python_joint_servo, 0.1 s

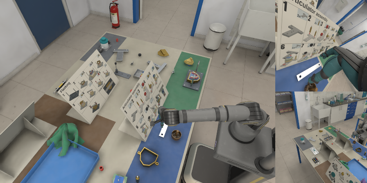R joints -60 38 -41 69 -14 80 92, 511 192 200, 0 0 -100, 46 -89 0, 73, tips 13 -4 105, 17 81 107, 4 83 105. Torso joints 516. Base. Camera 419 696 1032, 26 -58 -77, -92 -40 -1
arm.servo_j([-1.056, 0.662, -0.709, 1.209, -0.236, 1.396, 1.599])
arm.gripper.move(0.073)
arm.move_thumb(0.013, -0.004, 0.105)
arm.move_index(0.017, 0.081, 0.107)
arm.move_middle(0.004, 0.083, 0.105)
torso.move(0.516)
base.move(0.000, 0.000, 0.000)

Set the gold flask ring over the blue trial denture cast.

arm.move_index(0.017, 0.085, 0.105)
base.move(0.006, 0.042, 0.000)
